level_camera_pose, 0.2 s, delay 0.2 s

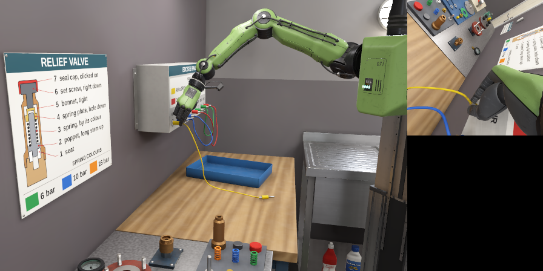R -81 251 1361, -36 88 32, -31 20 -93, 0, tips 15 36 124, 16 56 126, 6 44 74, -10 40 66. Base. Camera 599, 0 22 98, 100 -1 0
R480563590464588532469520407000t500500500i500500500m500500500r500500500 B500500500

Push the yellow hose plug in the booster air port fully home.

R479563590465587533469523408000t501508497i502489497m500500495r500500495
